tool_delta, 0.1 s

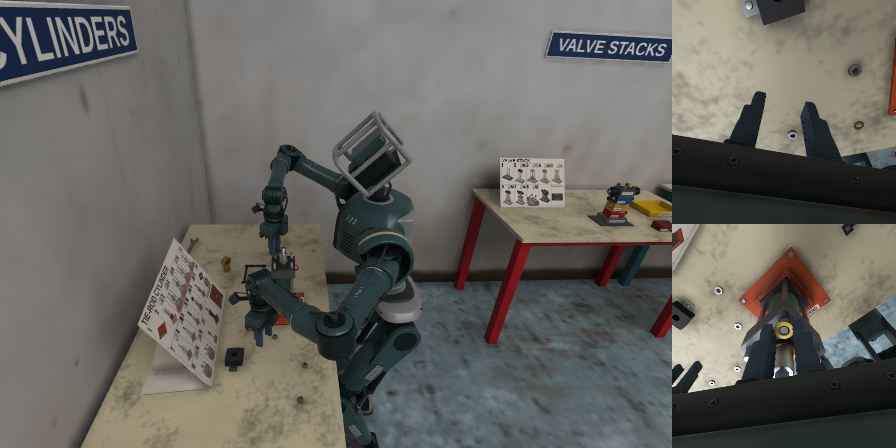R -177 724 1105, -1 100 -1, 39 1 92, 19. L -172 853 825, 1 100 0, 40 -1 92, 38. Base. Camera 967, 2 48 88, 100 -5 0

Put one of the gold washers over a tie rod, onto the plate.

R500500507500500500497 B500500500
